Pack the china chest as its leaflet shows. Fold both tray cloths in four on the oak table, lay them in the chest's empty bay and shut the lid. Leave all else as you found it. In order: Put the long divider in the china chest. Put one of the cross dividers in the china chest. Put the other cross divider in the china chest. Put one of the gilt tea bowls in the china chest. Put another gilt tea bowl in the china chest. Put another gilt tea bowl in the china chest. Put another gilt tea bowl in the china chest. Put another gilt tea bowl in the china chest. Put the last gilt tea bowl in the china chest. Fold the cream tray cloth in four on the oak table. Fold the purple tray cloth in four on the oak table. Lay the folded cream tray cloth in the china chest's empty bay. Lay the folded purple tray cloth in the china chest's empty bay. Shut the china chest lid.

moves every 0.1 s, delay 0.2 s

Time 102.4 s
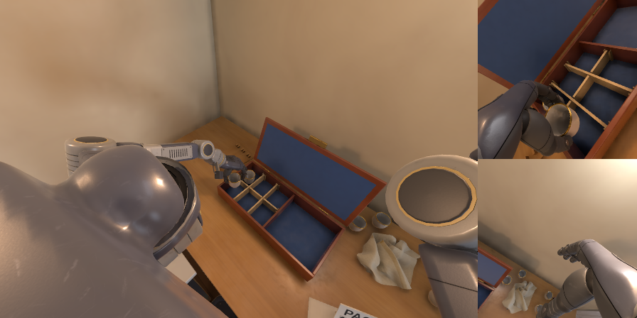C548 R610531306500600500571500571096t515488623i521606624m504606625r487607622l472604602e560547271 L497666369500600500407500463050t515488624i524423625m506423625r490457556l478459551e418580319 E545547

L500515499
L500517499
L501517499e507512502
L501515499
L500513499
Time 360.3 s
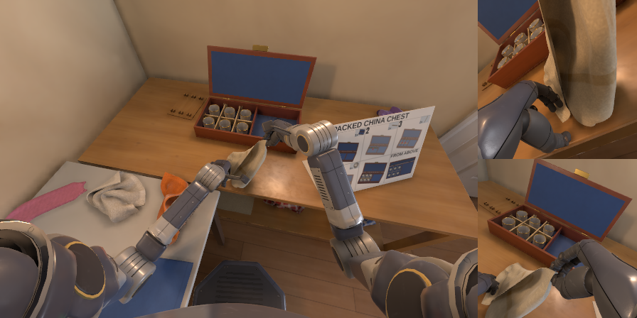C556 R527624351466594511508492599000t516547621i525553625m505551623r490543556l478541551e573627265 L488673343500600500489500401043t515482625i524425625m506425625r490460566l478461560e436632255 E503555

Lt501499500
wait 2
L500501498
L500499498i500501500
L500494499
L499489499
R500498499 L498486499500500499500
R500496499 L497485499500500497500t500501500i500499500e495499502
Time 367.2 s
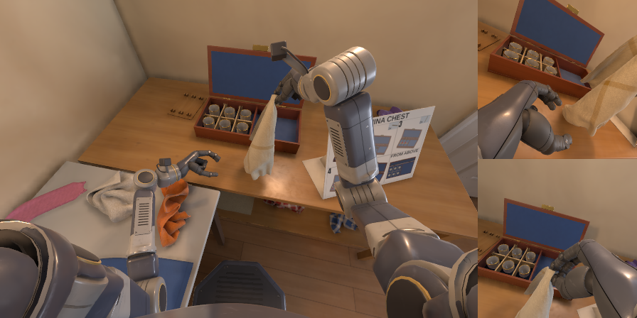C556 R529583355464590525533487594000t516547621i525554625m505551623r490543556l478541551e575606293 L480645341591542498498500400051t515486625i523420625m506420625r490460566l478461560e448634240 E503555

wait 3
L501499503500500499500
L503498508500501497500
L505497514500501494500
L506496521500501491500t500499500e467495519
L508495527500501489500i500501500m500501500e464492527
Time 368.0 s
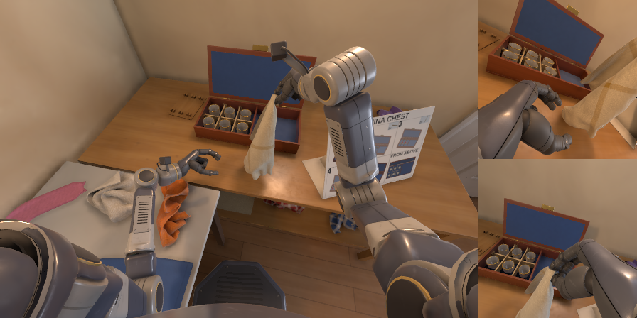C556 R529583355464590525533487594000t516547621i525554625m505551623r490543556l478541551e575606293 L481645343592540497497500400051t515486625i523420625m506420625r490460566l478461560e445634242 E503555

L509494530500501489500i501500500
L511494529500501489500t501494500i500503500m500503500r500500499l500500499
L513494527500501489500t500498500r500499500
L516494523500501490500t501493499i499504500m500504499r500500499
L518495519500501491500t500500499i500502500m500502500r500500501l501500500
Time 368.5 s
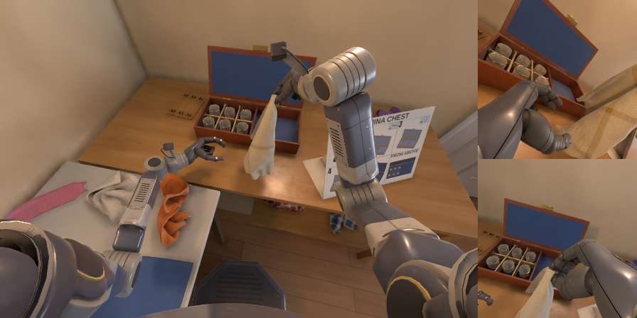C556 R529583355464590525533487594000t516547621i525554625m505551623r490543556l478541551e575606293 L486642357597522494494500400049t515485625i524421625m506421625r490460566l478461560e429630257 E503555

L520496514499502492500t500501500m500501500
L522496511499502493500t500501500
R500499499 L520496509499501495500t500501500
L517497507499501496500
L512498505500501497500i500501500m500501500r500500499
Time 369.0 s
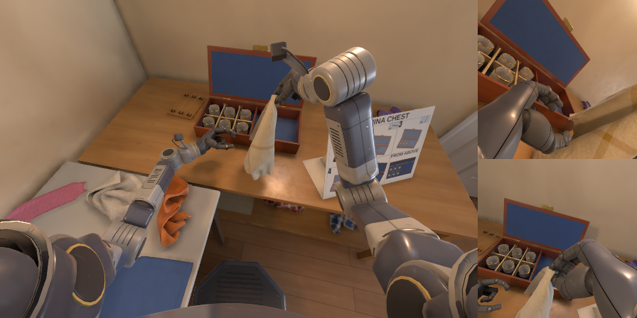C556 R529583355464590525533487594000t516547621i525554625m505551623r490543556l478541551e575606293 L496639368599505490490501400043t515482624i524424625m506424625r490460567l479461559e431626271 E503555

L507499502500501498500
L503498500t500499500
hold
hold
hold
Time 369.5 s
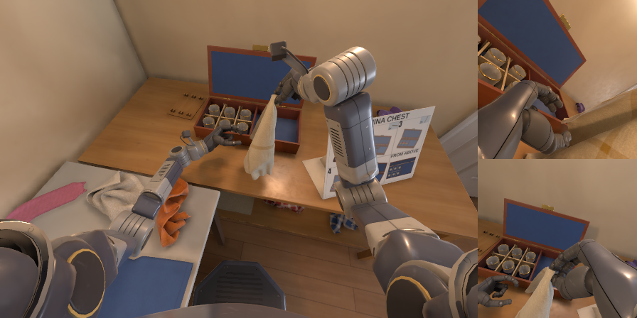C556 R529583355464590525533487594000t516547621i525554625m505551623r490543556l478541551e575606293 L502638371599500488488500401042t515482624i524425625m506425625r490460566l479461559e433624276 E503555

L504500499
L508500499
L513499500
L517498500
L518498500t500496500i500503500m500502500e504498506
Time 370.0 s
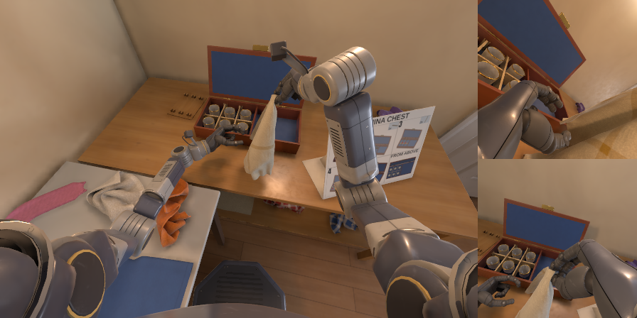C556 R529583355464590525533487594000t516547621i525554625m505551623r490543556l478541551e575606293 L504638371599500489489500401041t515481624i524425625m506425625r490460566l479461559e434625276 E503555

L518499499t500501500i500501500m500499500e504498506
L517499500t500496500i500502500m500502500
L517499500t500501500i500499500m500499500
L514499500
L510499499m500499500
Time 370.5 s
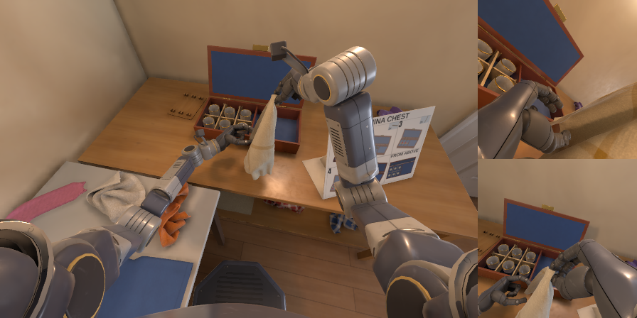C556 R529583355464590525533487594000t516547621i525554625m505551623r490543556l478541551e575606293 L514638371599500488488500401038t515479624i524427625m506426625r490460566l479461559e437624279 E503555

L505499499
hold
hold
Lt500497500i500504500m500504500
Lt500496500i500505500m500505500
Li500505500
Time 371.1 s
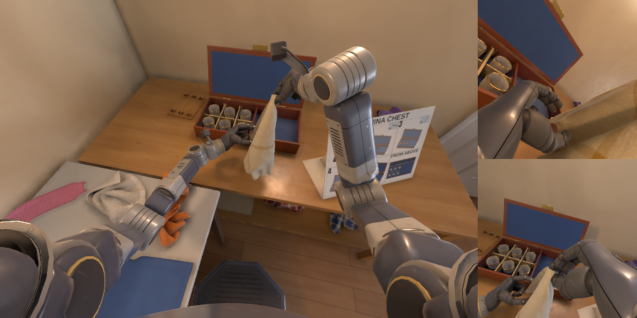C556 R529583355464590525533487594000t516547621i525554625m505551623r490543556l478541551e575606293 L518638372599500489489500401040t515480624i524426625m506425625r490460566l479461559e439624280 E503555

Lt500497500i500505500m500505500
Lt500497500i500505500m500505500
Li500505500m500505500
Lt499497500i500505500m500505500
Lt499497500i500505500m500505500
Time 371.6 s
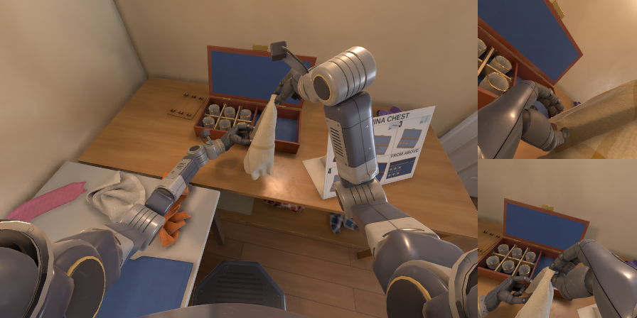C556 R529583355464590525533487594000t516547621i525554625m505551623r490543556l478541551e575606293 L518638372599500489489500401027t516475624i524434625m506433625r490460566l479461559e439624280 E503555

Lt500497500i500505500m500505500
Lt500496500i500505500m500505500
Lt500496500i500505500m500505500
Lt500496500i500506500m500505500
Lt500496500i500506500m500505500
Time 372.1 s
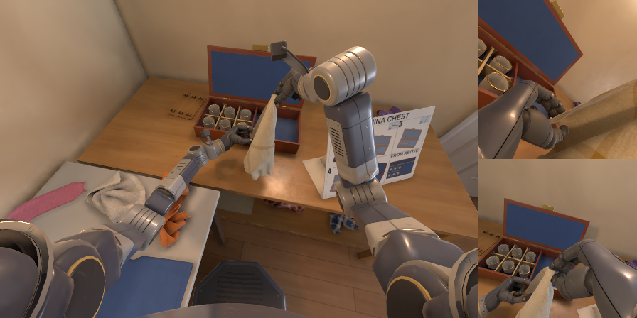C556 R529583355464590525533487594000t516547621i525554625m505551623r490543556l478541551e575606293 L518638372599500489489500401015t515471624i524441626m506441625r490460566l479461559e439624280 E503555

Lt500496500i500506500m500505500
Lt500496500m500505500
Lt500496500
Lt500496501i500505499m500505500
Lt500496500m500505500
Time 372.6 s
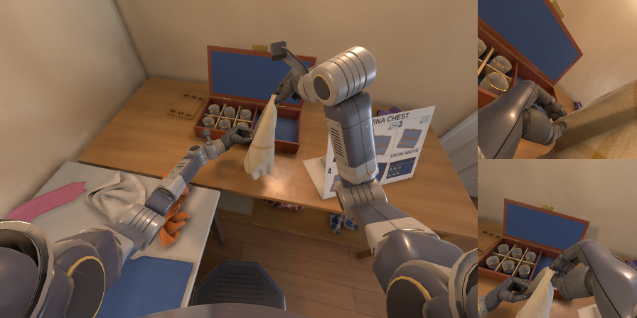C556 R529583355464590525533487594000t516547621i525554625m505551623r490543556l478541551e575606293 L518638372599500489489500401002t515465624i524449626m506448625r490460566l479461559e439624280 E503555

Lt500495500
Lt500493499
Lt501492498i499503499m500504498
Lt502480493i497508497m499510495r500499498l500500498
Lt503471487i495513494m498515491r500500497
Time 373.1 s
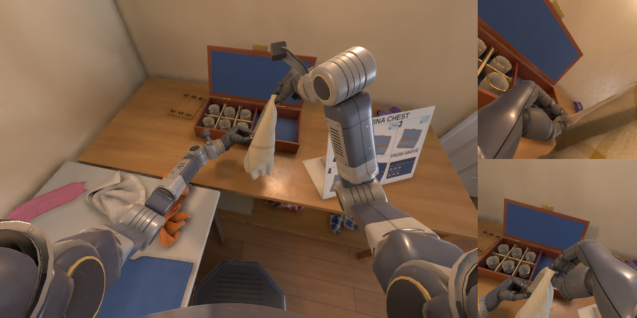C556 R529583355464590525533487594000t516547621i525554625m505551623r490543556l478541551e575606293 L518638372599500489489500401000t515463626i524452625m507451627r490460566l479461559e439624280 E503555

Lt504468485i494514493m497516490l500500497
Lr500500497
Lr500500497l501499498
Li494513494r500500497l501499498
Lr500500497l501499498
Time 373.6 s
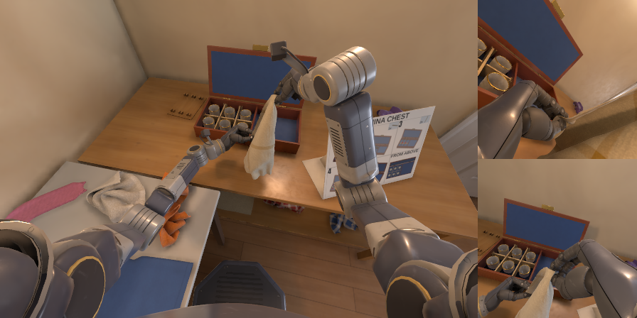C556 R529583355464590525533487594000t516547621i525554625m505551623r490543556l478541551e575606293 L518638372599500489489500401000t515461624i525453625m506452626r490460562l479461556e439624280 E503555

Ll500500498
Lr500499497l500500498
Ll500500498
hold
Lr499499499l500499499
Lr499499499l500499499
hold
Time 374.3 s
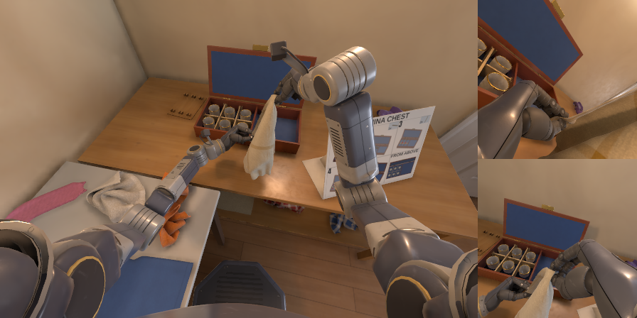C556 R529583355464590525533487594000t516547621i525554625m505551623r490543556l478541551e575606293 L518638372599500489489500401000t515460624i526453625m506452626r491459557l479460552e439624280 E503555

Lr500499499l500499499
L499499498r500499499
L497497498501500502500
R500500498501500499500 L494494498501499504500
R501500497501500498500 L489491498502499506500r500499500
R501500497501500498500 L485488497503499509500
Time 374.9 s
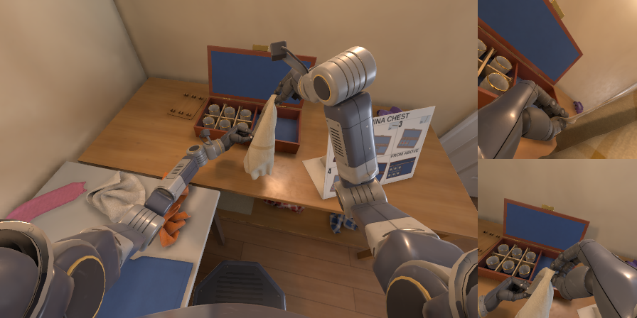C556 R529583355464590525533487594000t516547621i525554625m505551623r490543556l478541551e575606293 L518638371599501488488501401000t515460624i526453625m506452626r490458556l478458551e439624279 E503555

R501500497502499498500 L483485497503500511500
R501500497502499497500 L481484497503500512500e476493500
R502500497502499497500 L481484498504499512500e475491501
R502500496502499497500 L481484497504499512500
R502500496501499497500 L481484497503500512500
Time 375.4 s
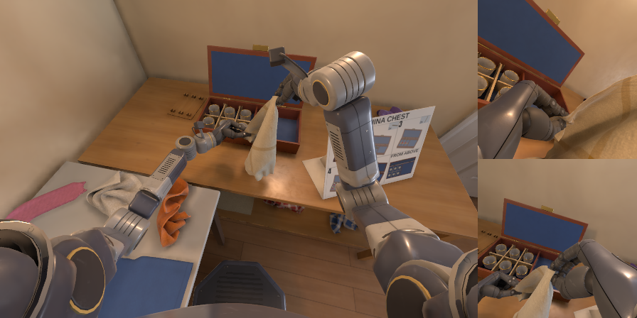C556 R530584354467591527531483593000t516547621i525553625m505551623r490543556l478541551e576607292 L509632371598519490490503401000t515460624i526453625m506453626r490457556l478458551e429623277 E503555

R502500497501499497500 L481484497503500512500
R502500497502499497500 L482484497504500512500
R501500497502499497500 L482483496504499512500
R501500497502499497500 L483483496504499512500t503472487
R502500496502499497500 L484484496504500512500e480483504
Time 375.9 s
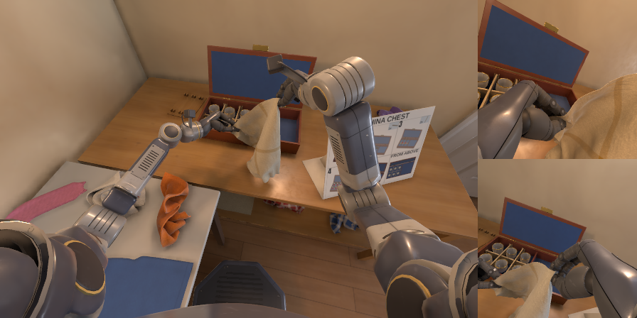C556 R531584353472591529528479594000t516547621i525554625m505551623r490543556l478541551e577607291 L499624370591542494490508401000t515460624i526453625m506453625r490457556l478458551e416617277 E503555

R502501496502499497500 L485483496504500512500e481482505
R501501497502499497500 L487482495505499511500e484484503
R501502497501499497500 L489481494506499511500
R502502496501498497500 L490481494507500511500
R502501496502498497500 L491481494507500511500
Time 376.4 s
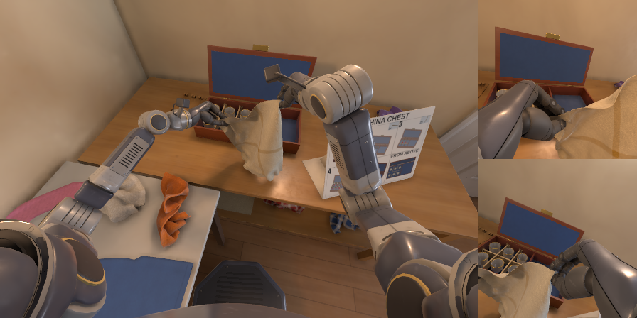C556 R532585352477592532525474593000t516547621i525554625m505551623r490543556l478541551e578608290 L489616368579562500489514402000t515460624i526453625m506454625r490457556l478458551e406608278 E503555

R501501497502498497500e506500497 L491481493506500511500
R501502497502498497500 L491481493506500511500
R502501497502498497500 L490481494507499511500
R502501496501498497500 L491481494507499511500
R501502496501498497500 L491481494506500511500e489482504
